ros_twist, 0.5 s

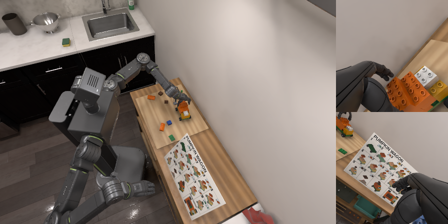R 360 -339 1152, 0 0 -100, 91 42 0, 81, tips 13 -10 103, 18 89 104, 3 90 105, -11 90 102, -24 88 86. L 541 329 946, 2 2 -100, -93 -36 -3, 74, tips 13 4 104, 20 -83 105, 5 -83 105, -9 -35 51, -19 -34 46. Base. Camera 480 -497 2068, -4 55 -83, 99 10 2

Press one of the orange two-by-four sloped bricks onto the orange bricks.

right_twist: {linear: {x: 0.000, y: 0.000, z: 0.000}, angular: {x: 0.00, y: 0.00, z: 0.00}}
right_gripper: {position: 0.081}
right_thumb: {thumb_x: 0.000, thumb_y: 0.000, thumb_z: 0.000}
right_index: {index_x: 0.000, index_y: 0.000, index_z: 0.000}
right_middle: {middle_x: 0.000, middle_y: 0.000, middle_z: 0.000}
right_ring: {ring_x: 0.000, ring_y: 0.000, ring_z: 0.000}
right_little: {little_x: 0.000, little_y: 0.000, little_z: 0.000}
left_twist: {linear: {x: -0.043, y: -0.048, z: 0.023}, angular: {x: -0.01, y: 0.00, z: -0.61}}
left_gripper: {position: 0.075}
left_thumb: {thumb_x: 0.001, thumb_y: -0.002, thumb_z: -0.001}
left_index: {index_x: 0.001, index_y: 0.003, index_z: 0.000}
left_middle: {middle_x: 0.000, middle_y: 0.006, middle_z: 0.000}
left_ring: {ring_x: 0.000, ring_y: 0.002, ring_z: 0.007}
left_little: {little_x: -0.001, little_y: 0.000, little_z: 0.000}
cmd_vel: {linear: {x: 0.000, y: 0.000}, angular: {z: 0.000}}
